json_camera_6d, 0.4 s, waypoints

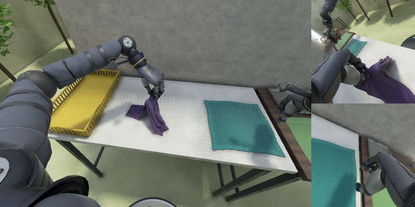R 491 47 526, 0 67 74, 55 -62 57, 42, tips 15 18 124, 21 75 126, 4 75 125, -13 76 122, -27 78 109. L -6 -33 569, 12 72 68, -83 -31 47, 2, tips 15 -37 125, 20 -54 126, 4 -53 126, -12 -48 122, -28 -49 110. Base. Camera 530, 0 -68 -74
{"right": {"position": [0.491, 0.047, 0.526], "rotation": [-0.837, -0.404, 0.368, 0.547, -0.618, 0.565], "gripper": 0.042, "thumb": [0.015, 0.018, 0.124], "index": [0.021, 0.075, 0.126], "middle": [0.004, 0.075, 0.125], "ring": [-0.013, 0.076, 0.122], "little": [-0.027, 0.078, 0.109]}, "left": {"position": [-0.006, -0.033, 0.569], "rotation": [-0.549, 0.620, -0.560, -0.827, -0.309, 0.469], "gripper": 0.002, "thumb": [0.015, -0.037, 0.125], "index": [0.020, -0.054, 0.126], "middle": [0.004, -0.053, 0.126], "ring": [-0.012, -0.048, 0.122], "little": [-0.028, -0.049, 0.110]}, "base": [0.000, 0.000, 0.000]}

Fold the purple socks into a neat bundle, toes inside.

{"right": {"position": [0.491, 0.047, 0.526], "rotation": [-0.837, -0.404, 0.368, 0.547, -0.618, 0.565], "gripper": 0.042, "thumb": [0.015, 0.018, 0.124], "index": [0.021, 0.076, 0.125], "middle": [0.004, 0.076, 0.125], "ring": [-0.013, 0.075, 0.121], "little": [-0.027, 0.078, 0.109]}, "left": {"position": [-0.071, -0.082, 0.526], "rotation": [-0.547, 0.618, -0.565, -0.814, -0.235, 0.531], "gripper": 0.000, "thumb": [0.020, -0.075, 0.105], "index": [0.019, -0.031, 0.115], "middle": [0.005, -0.041, 0.120], "ring": [-0.012, -0.046, 0.122], "little": [-0.028, -0.049, 0.110]}, "base": [0.000, 0.000, 0.000]}
